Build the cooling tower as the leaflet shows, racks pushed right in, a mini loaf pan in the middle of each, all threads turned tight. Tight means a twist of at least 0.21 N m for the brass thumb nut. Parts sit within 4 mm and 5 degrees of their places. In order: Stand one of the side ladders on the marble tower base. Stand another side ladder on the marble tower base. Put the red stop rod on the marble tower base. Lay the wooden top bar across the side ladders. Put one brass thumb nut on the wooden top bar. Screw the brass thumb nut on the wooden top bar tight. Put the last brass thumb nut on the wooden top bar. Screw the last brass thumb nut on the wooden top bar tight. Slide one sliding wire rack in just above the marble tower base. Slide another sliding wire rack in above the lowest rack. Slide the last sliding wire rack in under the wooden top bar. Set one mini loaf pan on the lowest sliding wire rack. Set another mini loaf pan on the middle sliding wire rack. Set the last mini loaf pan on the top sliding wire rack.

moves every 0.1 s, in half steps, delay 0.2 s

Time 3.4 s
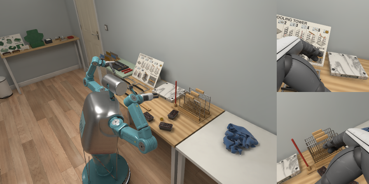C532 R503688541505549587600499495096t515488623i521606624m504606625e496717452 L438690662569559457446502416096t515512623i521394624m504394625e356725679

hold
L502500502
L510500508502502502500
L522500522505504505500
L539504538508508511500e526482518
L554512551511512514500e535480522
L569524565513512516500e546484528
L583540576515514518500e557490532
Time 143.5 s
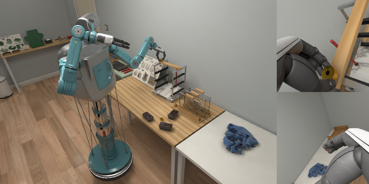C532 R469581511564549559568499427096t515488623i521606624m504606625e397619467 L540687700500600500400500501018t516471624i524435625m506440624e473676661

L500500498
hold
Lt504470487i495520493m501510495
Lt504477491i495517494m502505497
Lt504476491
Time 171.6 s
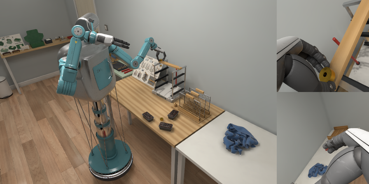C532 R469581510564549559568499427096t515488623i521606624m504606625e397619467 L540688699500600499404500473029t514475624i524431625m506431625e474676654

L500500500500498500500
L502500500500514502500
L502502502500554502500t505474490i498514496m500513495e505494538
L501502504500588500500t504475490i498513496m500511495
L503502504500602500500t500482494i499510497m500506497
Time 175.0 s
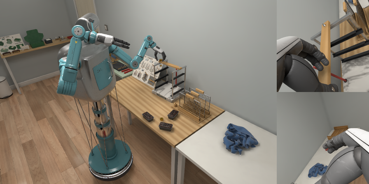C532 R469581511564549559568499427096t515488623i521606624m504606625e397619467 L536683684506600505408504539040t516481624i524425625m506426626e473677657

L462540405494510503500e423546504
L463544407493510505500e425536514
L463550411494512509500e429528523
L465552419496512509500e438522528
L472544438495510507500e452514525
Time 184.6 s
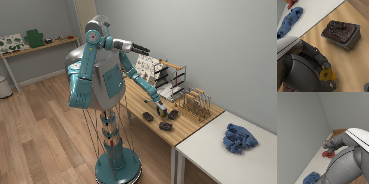C532 R493581480563549560569499428096t515488623i521606624m504606625e422619436 L528761573500600500423500564021t515473624i524437626m506438625e467689641

L530466541501484504500
L545448557503474506500
L554436561503464506500
L557426559503456506500
L559424554501450506500
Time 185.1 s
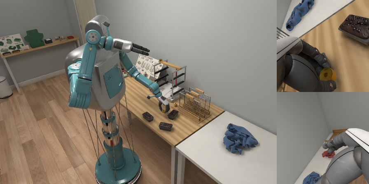C532 R493581480563549560569499428096t515488623i521606624m504606625e422619436 L535753582497600501415497552021t515473624i523437626m506438625e469687645

L558422550501446506500
L556422549503446504500
L553422547503446504500
L552422550503446504500
L548422550500446502500
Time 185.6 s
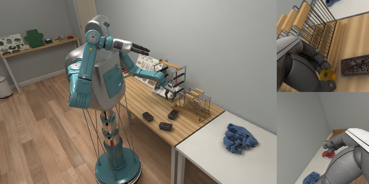C532 R493581480563549560569499428096t515488623i521606624m504606625e422619436 L550733596492600500401492508021t515473624i523437626m506438625e473686645

L544422553500444502500
L543422555502444502500
L541422560502446500500
L540422562502446500500e551470489
L539422566502446500500
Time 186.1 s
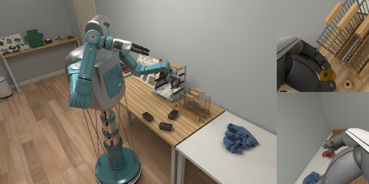C532 R493581480563549560569499428096t515488623i521606624m504606625e422619436 L561714608491600496408490463021t515473624i523437626m506438625e483683639

L535424571502446498500
L532426573502446498500
L529428578504446497500
L527432580504446497500
L525438581504446497500e543462470
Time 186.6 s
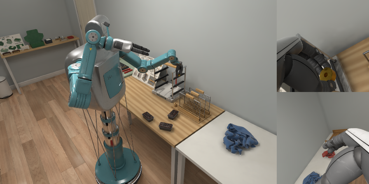C532 R493581480563549560569499428096t515488623i521606624m504606625e422619436 L571694626495600493437491423021t515473624i523437626m506438625e496674636

L521448580506446497500e540466452
L515466570506446499500e536462463
L512484565508448501500
L509506549511454502500
L506520531509462502500
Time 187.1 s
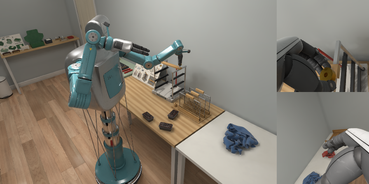C532 R493581480563549560569499428096t515488623i521606624m504606625e422619436 L577679649501600495487495401021t515473624i523437626m506438625e508663630

L502518512506478501500
hold
hold
hold
L500508500
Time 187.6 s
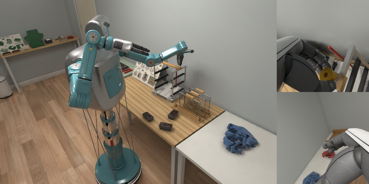C532 R493581480563549560569499428096t515488623i521606624m504606625e422619436 L578682654500600501510501400021t515473624i523437626m506438625e512657628

L498516500498500500500
L498518500
L498514502
L500512500
L500512500500508500500
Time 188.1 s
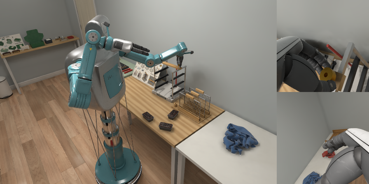C532 R493581480563549560569499428096t515488623i521606624m504606625e422619436 L578685655500600500510500400021t515473624i523437626m506438625e511658628

L500508500500546500500
L500502500500586500500
L500502500500608500500
L500502500500614500500
L500502500500614500500
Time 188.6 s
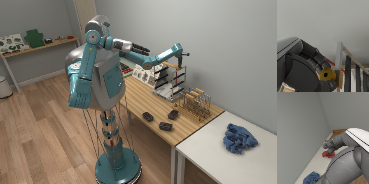C532 R493581480563549560569499428096t515488623i521606624m504606625e422619436 L578687655500600500468500405021t516473624i523437626m506438625e505666633

L500502500500614500500t501482495i499511497m500506498e449510576
L500502498500614500500
L500502498498614500500
L500502500498614500500
L500502500498614500500
